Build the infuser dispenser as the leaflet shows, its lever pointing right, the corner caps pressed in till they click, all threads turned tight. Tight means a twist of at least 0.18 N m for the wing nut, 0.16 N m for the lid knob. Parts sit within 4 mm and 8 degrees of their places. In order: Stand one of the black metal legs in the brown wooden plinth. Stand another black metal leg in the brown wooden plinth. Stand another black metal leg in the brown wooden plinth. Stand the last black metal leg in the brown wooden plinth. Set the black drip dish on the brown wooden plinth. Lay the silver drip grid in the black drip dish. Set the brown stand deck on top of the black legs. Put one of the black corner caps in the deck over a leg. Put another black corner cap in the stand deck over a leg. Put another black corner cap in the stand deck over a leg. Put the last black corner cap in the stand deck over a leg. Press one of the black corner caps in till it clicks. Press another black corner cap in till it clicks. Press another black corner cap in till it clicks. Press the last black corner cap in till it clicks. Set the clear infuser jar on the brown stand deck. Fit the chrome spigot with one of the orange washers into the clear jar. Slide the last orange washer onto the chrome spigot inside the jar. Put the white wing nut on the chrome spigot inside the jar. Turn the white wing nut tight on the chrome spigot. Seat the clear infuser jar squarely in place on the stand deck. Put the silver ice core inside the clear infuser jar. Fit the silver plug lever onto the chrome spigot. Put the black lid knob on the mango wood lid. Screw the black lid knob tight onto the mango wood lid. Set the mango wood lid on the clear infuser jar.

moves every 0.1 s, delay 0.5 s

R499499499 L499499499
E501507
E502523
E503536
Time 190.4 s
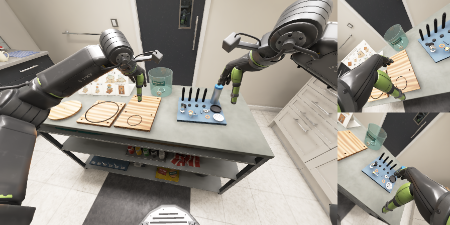C544 R550555340500600499500501600096t515488623i521606624m504606625r487607622l472604602e612538283 L467567360501600500501500400096t515512623i521394624m504394625r487393622l472396602e402547304 E499543

E503534
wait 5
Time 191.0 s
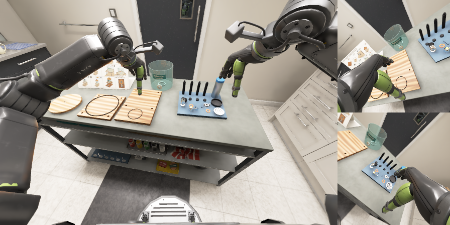C549 R550553340500600499501501600096t515488623i521606624m504606625r487607622l472604602e612536284 L468565361501600500500500400096t515512623i521394624m504394625r487393622l472396602e402545306 E500548

hold
hold
R500496499 L500496499
R500490499e500491500 L500490499e501491500
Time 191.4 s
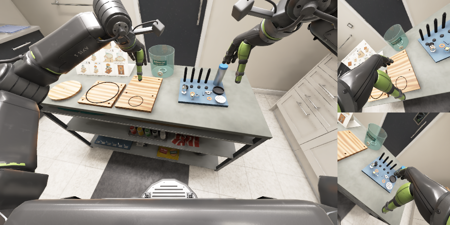C552 R551553341500600499501501600096t515488623i521606624m504606625r487607622l472604602e613535284 L469564362501600500499500400096t515512623i521394624m504394625r487393622l472396602e403544307 E500552

R499481498e500483500 L500482498e500483500
R499474498e499478501 L499475498e501478500
R499476499e499479502 L499476499e501479500
R499476499e499478501 L499475499e501478501
R499478499e500479501 L499477499e500479500
R499477499e500479501 L499478499e500479500
R499478499e500479500 L500479499e500479500
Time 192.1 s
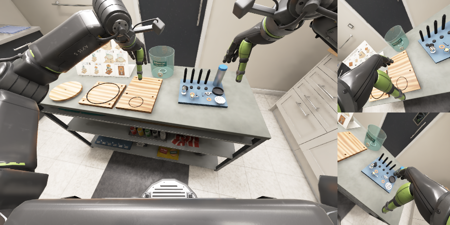C552 R551551341500600499501501600096t515488623i521606624m504606625r487607622l472604602e612533284 L469563362501600500499500400096t515512623i521394624m504394625r487393622l472396602e403542307 E500552

R499483499e501482500 L500483498e500483500
R500491498e501489499 L499491498e499490500
L499497499
hold
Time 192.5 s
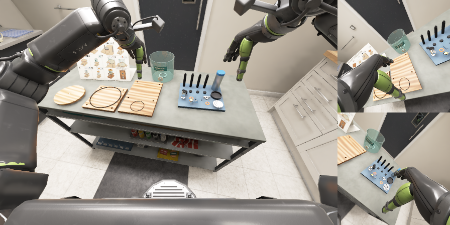C552 R551551341500600499501501600096t515488623i521606624m504606625r487607622l472604602e612534284 L469563362501600500499500400096t515512623i521394624m504394625r487393622l472396602e403542307 E500552

hold
hold
hold
hold
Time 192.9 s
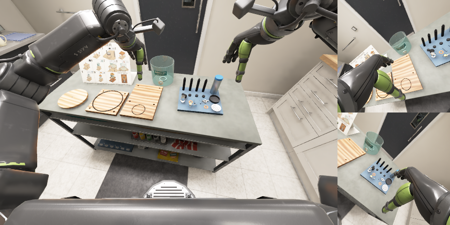C552 R551552341500600499501501600096t515488623i521606624m504606625r487607622l472604602e613535283 L469564362500600500499500400096t515512623i521394624m504394625r487393622l472396602e403544307 E500552

L500500498499501499500
L501502496498501498500
L502505494496502498500e498500499
L503506492495503497500e497497498
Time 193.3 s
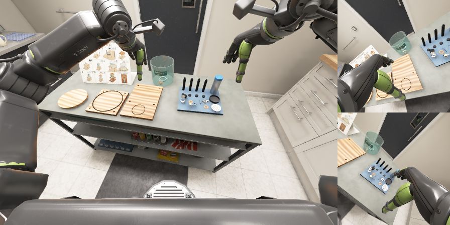C552 R551552341500600499501501600096t515488623i521606624m504606625r487607622l472604602e613535283 L469564362501600500499500400096t515512623i521394624m504394625r487393622l472396602e403544307 E500552

L504507490494503496500e496500498
L505509488492503494500e496502498
L505509487490504493500e495500497
L506510485489504492500e495501497
L508509483489504491500e495501497
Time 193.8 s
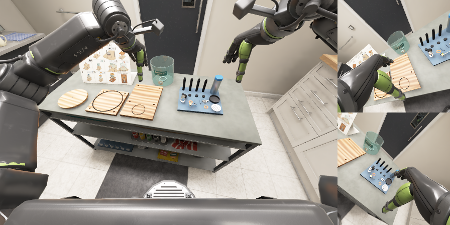C552 R551552341500600499501501600096t515488623i521606624m504606625r487607622l472604602e613535283 L470566360503600495497496400096t515512623i521394624m504394625r487393622l472396602e402544306 E500552

L508509480487504489500e492502495
L509507479486504488500e491501494
L510504478485503486500e491500494
L510501477483502485500e491502494
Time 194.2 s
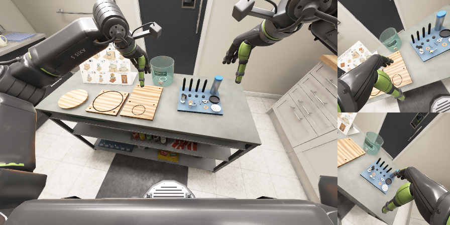C552 R551553341500600499501501600096t515488623i521606624m504606625r487607622l472604602e613535283 L473570355511598483490484402096t515512623i521394624m504394625r487393622l472396602e400544305 E500552

L511498477482501483500e490501493
L511495478482499482500e491500493
L510489480481497481500e491501493
L509485482480496479500e490502492
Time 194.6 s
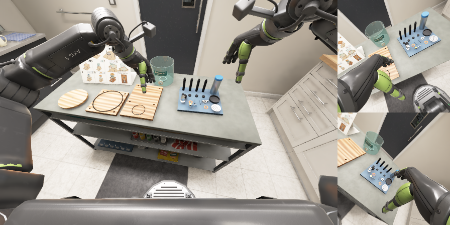C552 R551552341500600499501501600096t515488623i521606624m504606625r487607622l472604602e613535283 L478574345527588460479465409096t515512623i521394624m504394625r487393622l472396602e396545303 E500552

L508480486480494478500e489502491
L507476491479492477500e490502491
L506471497478489476500e490502491
L506464505475485474500e490504491
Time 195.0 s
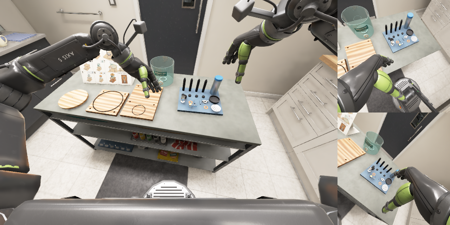C552 R551552341500600499501501600096t515488623i521606624m504606625r487607622l472604602e613535283 L483572336545568442470450419096t515512623i521394624m504394625r487393622l472396602e392545300 E500552

L507455514470480473500e491504492
Re499501501 L507449525462474471500e492504494
L505443534454471470500e495504495
Re498501501 L498448539448472470500e496505496
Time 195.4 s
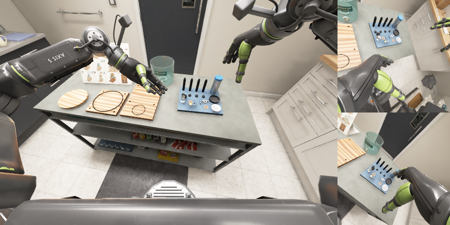C552 R551552341500600499501501600096t515488623i521606624m504606625r487607622l472604602e613535284 L488561331567530432459439432096t515512623i521394624m504394625r487393622l472396602e387545295 E500552

L491455540446476469500
L485470541444479469500
L480482540443482469500
L477496537442484468500
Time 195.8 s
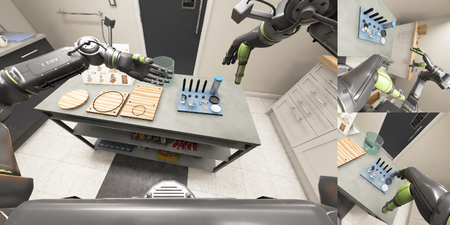C552 R551553341500600499501501600096t515488623i521606624m504606625r487607622l472604602e613536283 L491540341586469459451428451096t515512623i521394624m504394625r487393622l472396602e384548292 E500552

L475508532443485468500
L476519524444486469500
L478528517445486469500e498504499
L480536508447486469500e499504499
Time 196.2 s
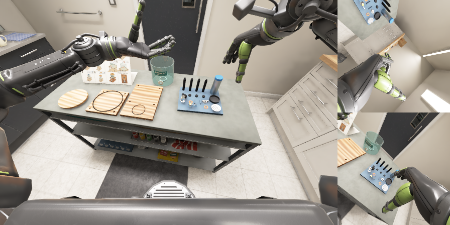C552 R551552341500600499501501600096t515488623i521606624m504606625r487607622l472604602e613535283 L485521364558430541424435496096t515512623i521394624m504394625r487393622l472396602e382548291 E500552

L482539500449485470500
L482541493451484473500
L482539488454482475500
L480535483459481477500
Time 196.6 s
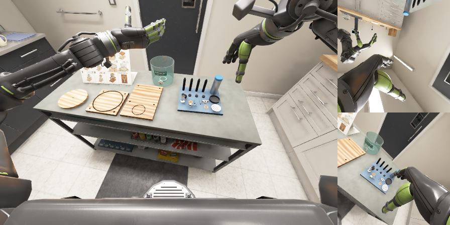C552 R551552341500600499501501600096t515488623i521606624m504606625r487607622l472604602e613535283 L474528377523465591404476514096t515512623i521394624m504394625r487393622l472396602e381550290 E500552

L478532481463479479500
L476526479466478482500
L475521479470477484500
L476518479474477486500
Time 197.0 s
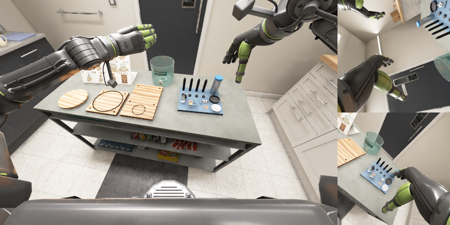C552 R551552341500600499501501600096t515488623i521606624m504606625r487607622l472604602e613535283 L466548377500533594403522492096t515512623i521394624m504394625r487393622l472396602e380552289 E500552

L477516479476478488500
L479512479479479490500
L481509479482480491500e498503496
L483508480484482492500
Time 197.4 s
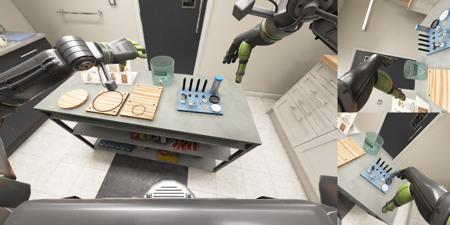C552 R551552341500600499501501600096t515488623i521606624m504606625r487607622l472604602e613535283 L454564367492582557425533443096t515512623i521394624m504394625r487393622l472396602e378553286 E500552

L485507482486484494500
L488505483488486496500
L490504485490487497500
L491503488492489497500e500502499
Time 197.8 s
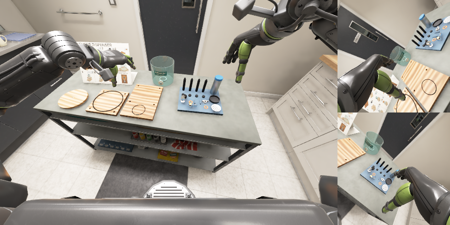C552 R551552341500600499501501600096t515488623i521606624m504606625r487607622l472604602e613535283 L446571358493595529448522417096t515512623i521394624m504394625r487393622l472396602e376553283 E500552

Re499503502 L493502490494492498500e500504499
L496501493496495499500
L498500495498497500500
hold
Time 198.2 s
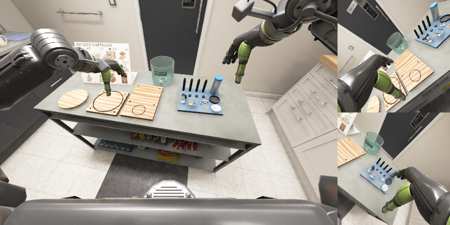C552 R551553341500600499501501600096t515488623i521606624m504606625r487607622l472604602e613535283 L440574350497600509470508405096t515512623i521394624m504394625r487393622l472396602e374553281 E500552

L500499499500500500500
L500499499
hold
hold
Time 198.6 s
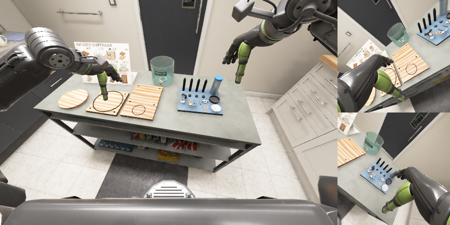C552 R551553341500600499501501600096t515488623i521606624m504606625r487607622l472604602e613536284 L438575346500600500482500402096t515512623i521394624m504394625r487393622l472396602e374554280 E500552

hold
hold
L501498498
R500499499
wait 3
R498500498499500502500
R495502497498501504500
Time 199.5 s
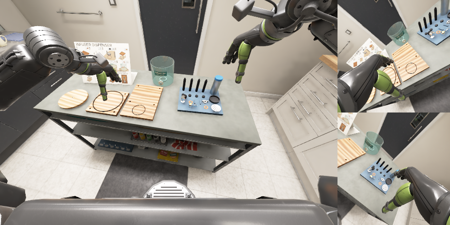C552 R551553341500600499501501600096t515488623i521606624m504606625r487607622l472604602e613536284 L438575346500600500482500402096t515512623i521394624m504394625r487393622l472396602e374554280 E500552

R491505496497501507500
R486507495495502511500e500502500
R481509493492503515500e501502499
R478508491490504518500e501505500
R475508489487505521500e501508501
R471507488484507524500e501508501
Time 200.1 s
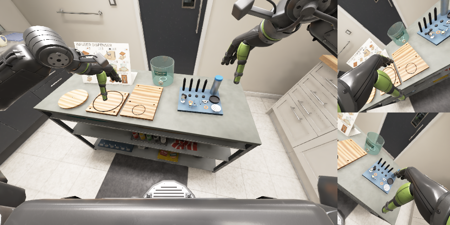C552 R549554340494600497502503600096t515488623i521606624m504606625r487607622l472604602e613536284 L438575346500600500482500402096t515512623i521394624m504394625r487393622l472396602e374554280 E500552

R469505487481509527500e502510500
R468501486478511529500e502509499
R467495485474514531500e502509499
R468489487470516532500e502510499
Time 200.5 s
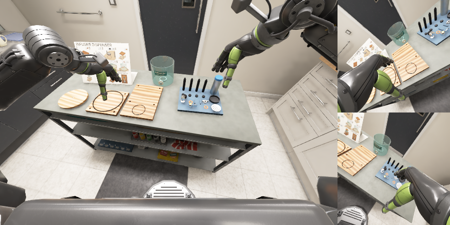C552 R538557336469594484505519598096t515488623i521606624m504606625r487607622l472604602e613538284 L438575346500600500482500402096t515512623i521394624m504394625r487393622l472396602e374554280 E500552

R470484490466518533500e502511499
R473479495461519534500e502512499
R477472500457520535500e502510498
R482469506454521535500e503511497
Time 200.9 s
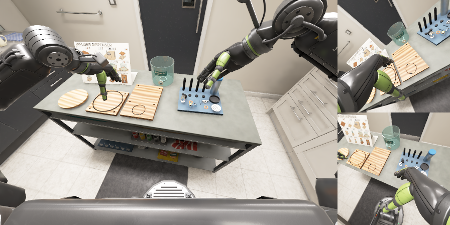C552 R523557330430563467506552585096t515488623i521606624m504606625r487607622l472604602e614542284 L438575346500600500482500402096t515512623i521394624m504394625r487393622l472396602e374554280 E500552

R488467513450521535500e503512497
R494467520447521536500e502509497 Le500497500
R501471526446521535500e503508497
R508476530446520534500e503506497
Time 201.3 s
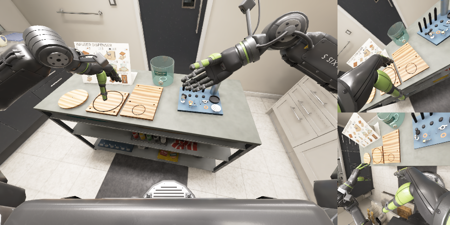C552 R510546329404501473488588545096t515488623i521606624m504606625r487607622l472604602e615546283 L438575346500600500482500402096t515512623i521394624m504394625r487393622l472396602e374554280 E500552

R513482532447519534500e503504497
R517491532449518533500
R520498532451518531500 L500498499
R524505531453518530500
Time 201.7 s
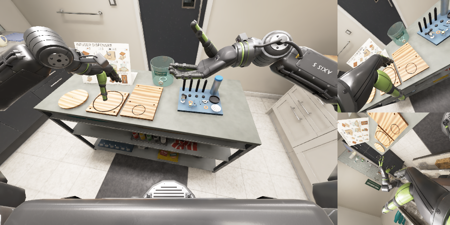C552 R507531339417449525445582486096t515488623i521606624m504606625r487607622l472604602e616550282 L438575346500600500482500402096t515512623i521394624m504394625r487393622l472396602e374554280 E500552

R527511528455519528500
R529518524457520527500
R530522519459520526500
R529526514462520525500e500504500
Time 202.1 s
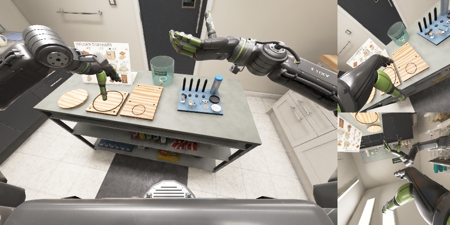C552 R516527356458460581410523464096t515488623i521606624m504606625r487607622l472604602e617551281 L438575346500600500482500402096t515512623i521394624m504394625r487393622l472396602e374553280 E500552

R529527509463521523500e500506501
R528529503465520521500
R526529497467520519500
R525529491469520517500
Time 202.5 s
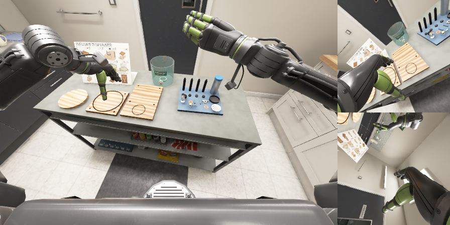C552 R529536368492510599405469495096t515488623i521606624m504606625r487607622l472604602e618551280 L438575346500600500482500402096t515512623i521394624m504394625r487393622l472396602e374553280 E500552

R523528487470519516500e501502499
R520527483471518514500e500503500
R518525481473517512500e499503501
R516521480476516510500e501501499
